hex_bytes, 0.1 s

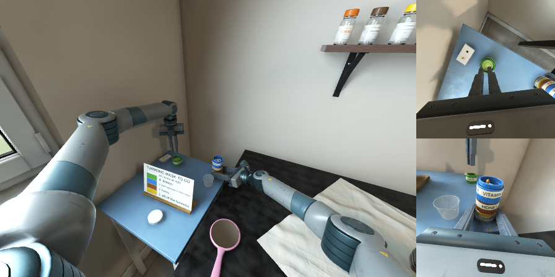R 53 596 654, -71 34 62, 66 0 76, 57. L -195 522 744, 1 100 0, 99 -1 13, 13. Base. Camera 613, 0 51 86, 100 0 0

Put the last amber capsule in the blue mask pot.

800800800800800800A3B8B07338388057ED675E6D800800800
